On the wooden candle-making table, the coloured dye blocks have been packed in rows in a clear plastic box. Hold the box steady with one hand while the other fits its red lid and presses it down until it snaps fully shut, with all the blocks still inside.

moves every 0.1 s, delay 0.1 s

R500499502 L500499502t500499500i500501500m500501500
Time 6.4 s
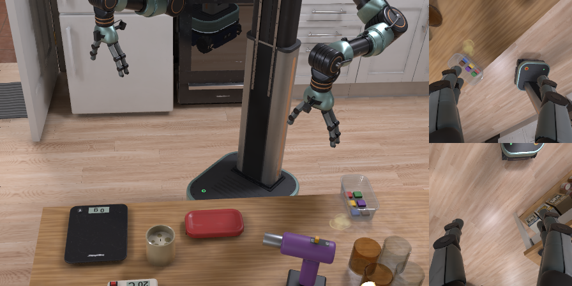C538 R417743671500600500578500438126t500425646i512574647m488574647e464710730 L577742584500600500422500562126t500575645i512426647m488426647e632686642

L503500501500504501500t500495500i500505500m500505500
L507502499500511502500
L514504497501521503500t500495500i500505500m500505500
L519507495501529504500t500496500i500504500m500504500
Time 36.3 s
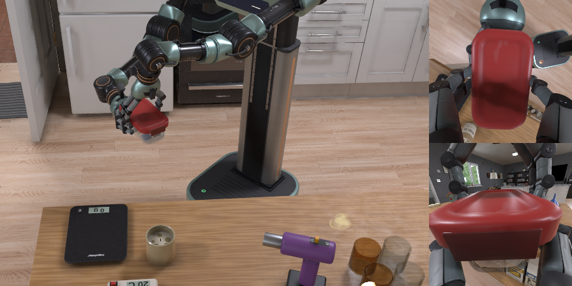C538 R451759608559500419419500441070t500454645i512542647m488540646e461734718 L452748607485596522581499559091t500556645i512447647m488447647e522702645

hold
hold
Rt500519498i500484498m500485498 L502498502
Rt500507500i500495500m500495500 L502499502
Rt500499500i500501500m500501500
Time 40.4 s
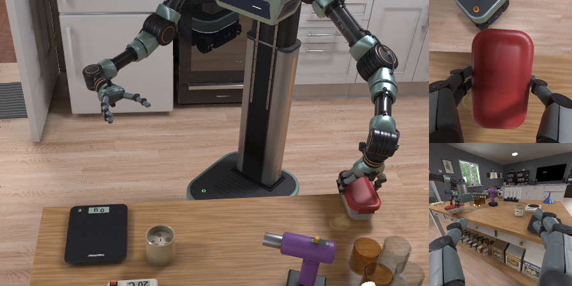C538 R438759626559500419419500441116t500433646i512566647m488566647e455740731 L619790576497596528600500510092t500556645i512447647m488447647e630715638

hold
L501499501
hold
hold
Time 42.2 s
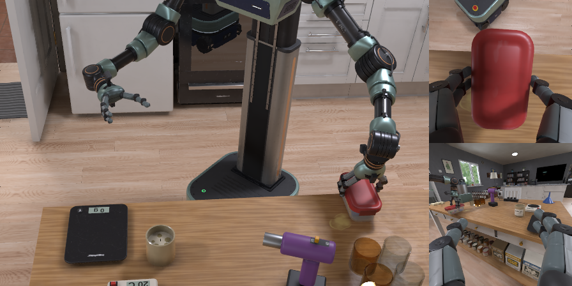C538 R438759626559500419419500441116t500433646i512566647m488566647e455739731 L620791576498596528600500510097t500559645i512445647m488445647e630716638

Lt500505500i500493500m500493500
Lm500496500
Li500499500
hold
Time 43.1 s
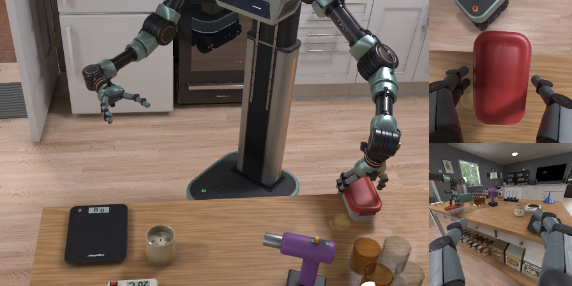C538 R438759626559500419419500441116t500433646i512566647m488566647e455739731 L619786576498596528600500510108t500563645i512438647m488438647e633712638

L480467507
L475470509
L476474509
L482481507
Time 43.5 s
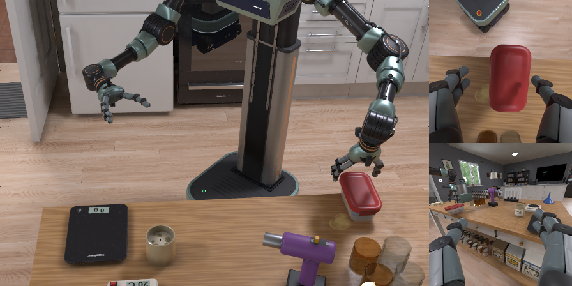C538 R438759626559500419419500441116t500433646i512566647m488566647e455739731 L611774579498596527600499509108t500563645i512438647m488438647e638704638

L488487505
L494492503
L497496502
R500499502
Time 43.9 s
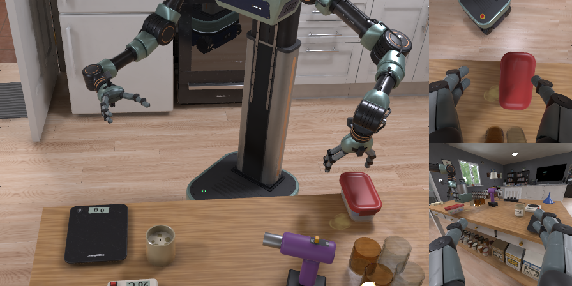C538 R438759626559500419419500441116t500433646i512566647m488566647e455739731 L607769580498596527600499509108t500563645i512438647m488438647e639702637

hold
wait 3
L499499502
hold
L499498502
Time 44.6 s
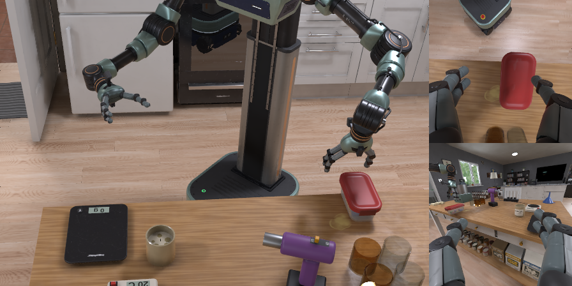C538 R438759626559500419419500441116t500433646i512566647m488566647e455739731 L607769580498596528600500510108t500563645i512438647m488438647e638703637

hold
hold
hold
L500499502
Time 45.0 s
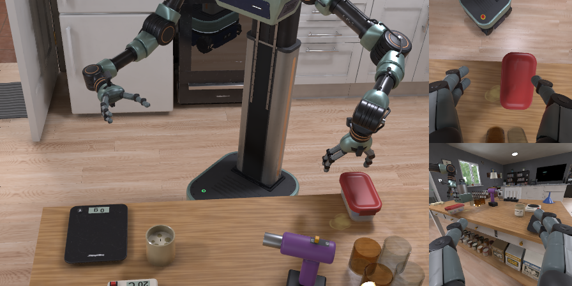C538 R438759626559500419419500441116t500433646i512566647m488566647e455739731 L606769580498596528600500510108t500563645i512438647m488438647e638702637

hold
hold
hold
hold
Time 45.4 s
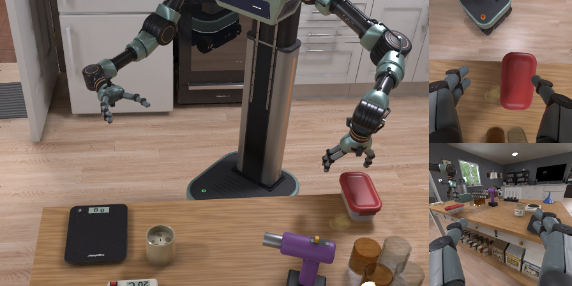C538 R438759626559500419419500441116t500433646i512566647m488566647e455739731 L606769580498596528600500510108t500563645i512438647m488438647e638703637

done
